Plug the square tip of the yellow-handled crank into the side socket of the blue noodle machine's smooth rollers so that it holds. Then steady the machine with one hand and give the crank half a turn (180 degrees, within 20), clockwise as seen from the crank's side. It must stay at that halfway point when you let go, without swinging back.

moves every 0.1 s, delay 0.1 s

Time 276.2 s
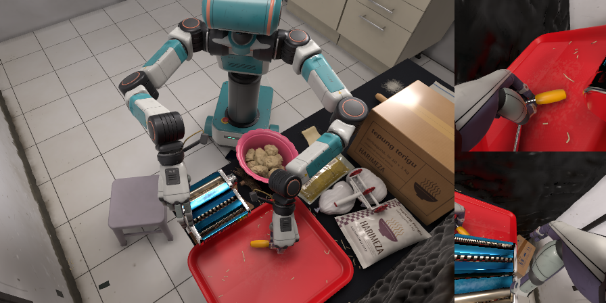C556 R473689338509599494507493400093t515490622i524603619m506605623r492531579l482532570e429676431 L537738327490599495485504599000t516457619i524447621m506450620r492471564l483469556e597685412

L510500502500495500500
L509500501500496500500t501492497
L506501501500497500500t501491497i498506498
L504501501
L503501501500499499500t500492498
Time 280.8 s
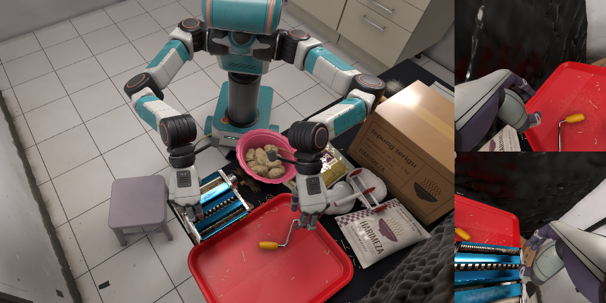C556 R483690337509599494505493400041t515519621i524576623m506575623r492531578l482532570e434676429 L548686330494599487480511597035t515477622i524428623m506427623r492468578l482468571e602664416

R547504492500503500500 L526460515489506496500e528488520
R547504492500503500500 L525459515490506495500
R547503493499503500500 L526459516490505495500
R546506492499503500500e540489495 L522465514491505496500
R546508492499503500500e541483497 L518473510493504497500
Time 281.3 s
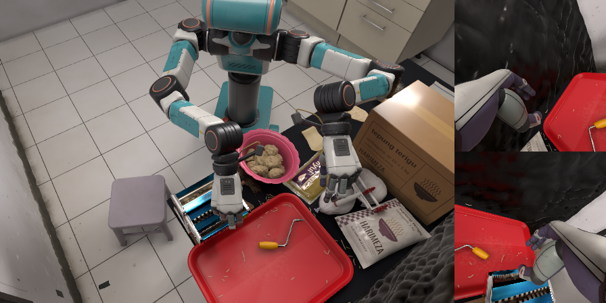C556 R511694332509599493500493400041t515519621i524576623m506575623r492531578l482532570e460672423 L563662338501594466493534594035t515477622i524428623m506427623r492468578l482468571e618659428

R542513494e539485499 L511483506496502498500
R537523495500501500500e536493502 L504492503
R530533497500501500500e528504501
R524539499e519515500
R518536500
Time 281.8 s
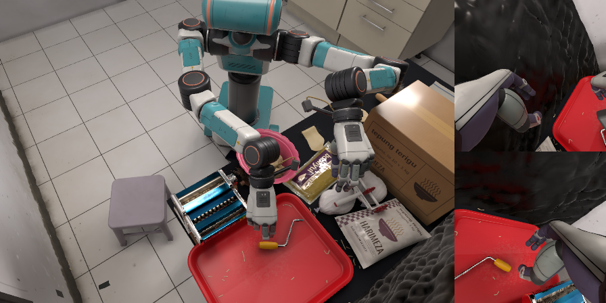C556 R530706330508599493497493400042t515519621i524576623m506575623r492531578l482532570e476669424 L566658340502593463495537593035t515477622i524428623m506427623r492468578l482468571e620658430

R514528501
R509517501
hold
hold
R500499501
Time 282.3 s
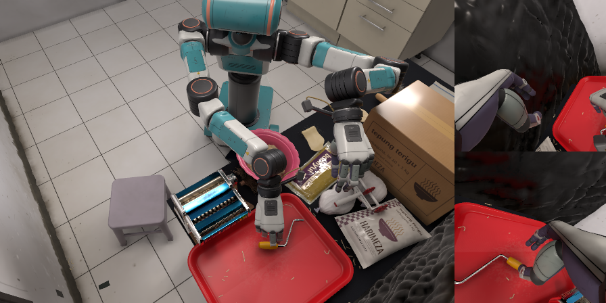C556 R535717330508599493497493400042t515519621i524576623m506575623r492531578l482532570e481676424 L566658340502593463495537593035t515477622i524428623m506427623r492468578l482468571e620658430

hold
hold
R500509498t500501500i500499500m500498500
R501520495t500503500l500501500
R502529493t501514497i499493499m500493498r500499497l501500498
R501532493499500500500t500502500i500498500m500499500r499500500l500501500
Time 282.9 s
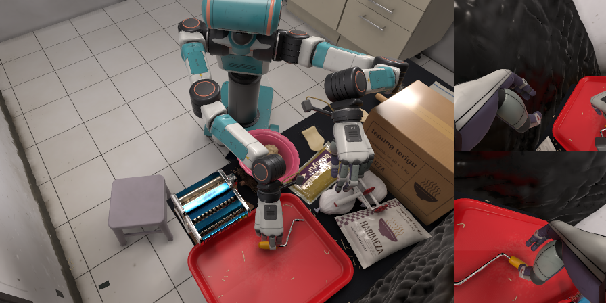C556 R535723328508599493497493400039t515521621i524575623m506574623r492531578l482532570e483678424 L566658340502593463495537593035t515477622i524428623m506427623r492468578l482468571e620658430

R501529495t501507499i500496500m500495499r500500499l501500500
R501523497t499495502i501501501m500502501r500500501l500500502
R501517499i500501500l500500501
R499513500
R500509501
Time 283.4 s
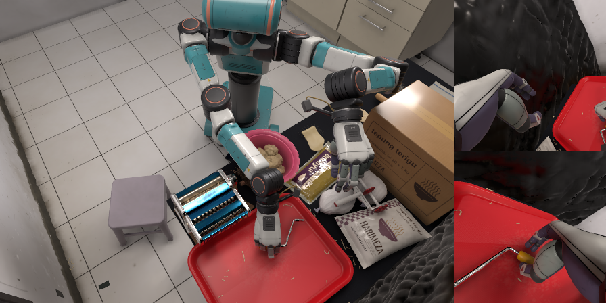C556 R535737326508599492497493400034t515524622i524572623m506572623r492531578l482532570e491686426 L566658340502593463495537593035t515477622i524428623m506427623r492468578l482468571e620658430

R500506500t500499500
hold
hold
hold
hold
R500502500
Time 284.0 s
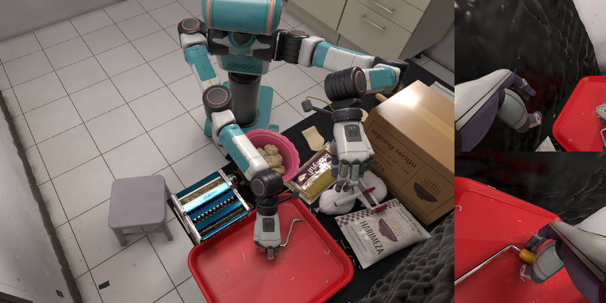C556 R535739326508599492497493400035t515523622i523573623m507572623r492531578l482532570e493687427 L566658340502593463495537593035t515477622i524428623m506427623r492468578l482468571e620658430

R500503500t501499500
R500504500
hold
R501504500t501499501
Rt500502501i500498500m500497500
